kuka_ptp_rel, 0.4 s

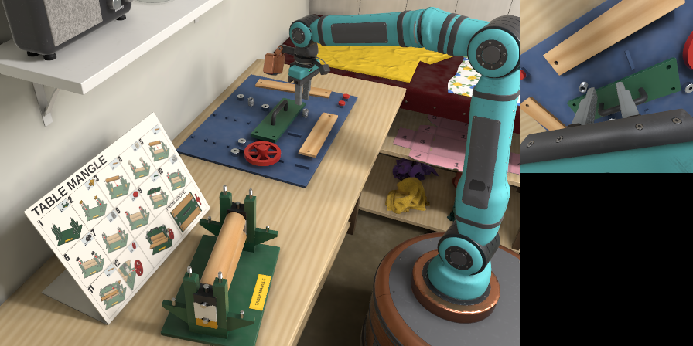R joints 21 3 103 1 74 -4, 640 -218 116, 0 1 -100, 30 95 1, 33. Base. Camera 299 1205 934, 25 -75 -61, -94 -33 1

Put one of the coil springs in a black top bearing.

PTP_REL {A1 3.98, A2 2.44, A3 0.15, A4 0.00, A5 -2.89, A6 -2.35}
